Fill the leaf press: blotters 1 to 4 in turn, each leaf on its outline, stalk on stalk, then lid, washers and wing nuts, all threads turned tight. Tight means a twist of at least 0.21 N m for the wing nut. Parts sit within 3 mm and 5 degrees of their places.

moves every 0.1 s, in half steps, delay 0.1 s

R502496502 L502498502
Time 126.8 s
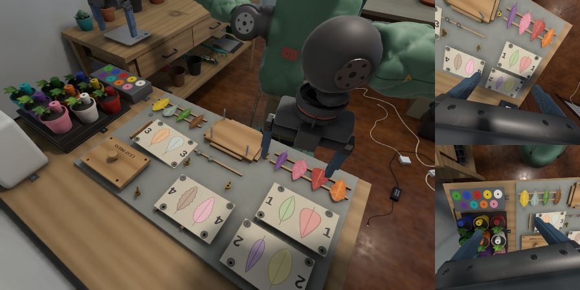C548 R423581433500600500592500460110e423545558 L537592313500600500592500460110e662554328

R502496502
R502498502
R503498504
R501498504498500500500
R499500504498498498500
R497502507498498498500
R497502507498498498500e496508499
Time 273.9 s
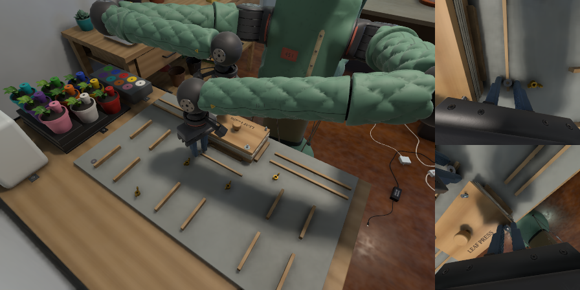C548 R506634401500600500457500590015e404582472 L486646365500600500424500435026e604563331

hold
hold
hold
hold
hold
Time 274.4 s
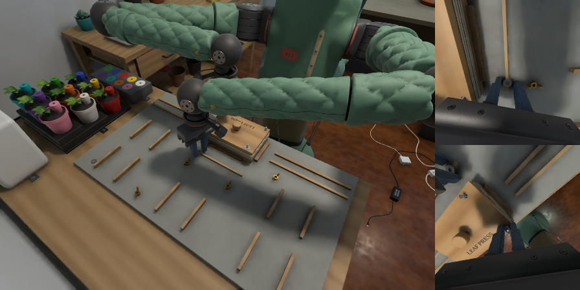C548 R506635401500600500457500590014e404583472 L486646365500600500424500435026e604563331

hold
hold
hold
R502498502500500500509 L502498502500500500489
hold
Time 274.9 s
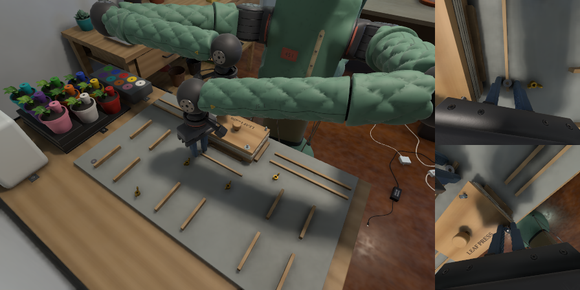C548 R506635401500600500457500590014e404583472 L486646365500600500424500435026e604563331

hold
hold
hold
hold
R502486500
R504476499
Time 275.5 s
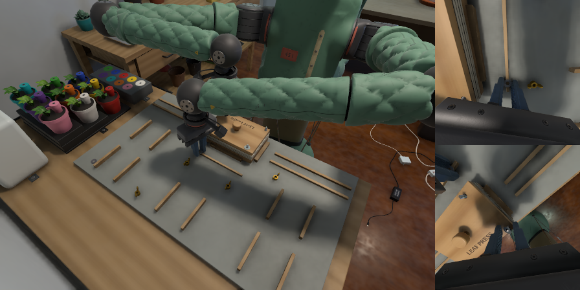C548 R506635401500600500457500590023e404583472 L486646365500600500424500435017e604563331

R506470497
R505474495
R507484493
R509496491
R507502493
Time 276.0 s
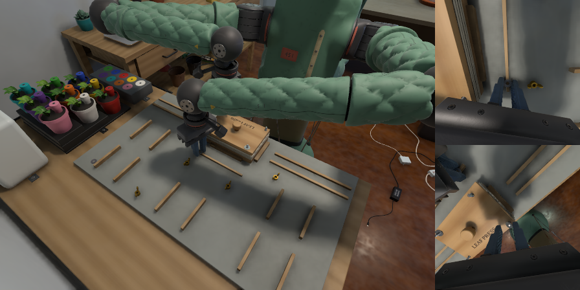C548 R507629399500600500457500590023e405580471 L486646365500600500424500435017e604563331

R504504497
R500502502
R501500504
R501500504
R501500504
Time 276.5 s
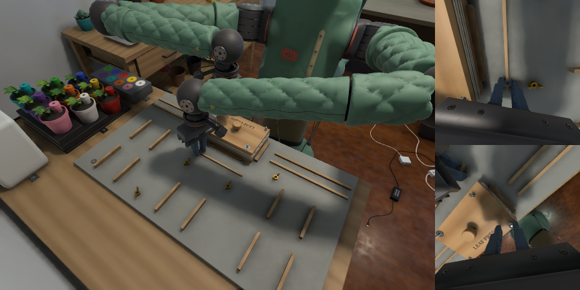C548 R507631399500600500457500590023e405581470 L486646365500600500424500435017e604563331

R500500502
hold
R502498502
R502498502
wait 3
L502480500
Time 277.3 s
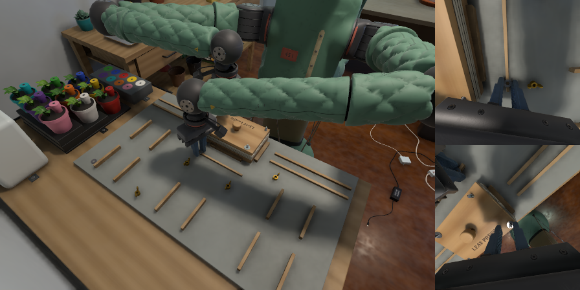C548 R506631399500600500457500590023e405581470 L486646365500600500424500435017e604563331

L502460500
L502436502
L506422501e505472507
R502488502 L521414495500494500500e521462507
R502480502500502500500 L542420485500486500500e542464500
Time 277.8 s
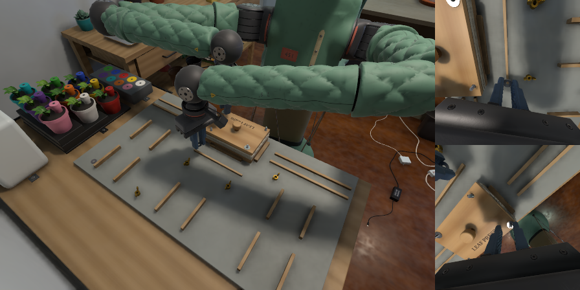C548 R506631399500600500457500590023e405581470 L486635365500600500424500435017e606558332

R498474498500508500500 L575448472500476500500e571478489
R487472494500516500500 L603478462500466500500e596488481
R474480488500532502500 L618498466500452500500e609492484
R459488482500546502500 L623498473500438500500e610484491
R440496479500564500500 L624496489500420500500e611478499
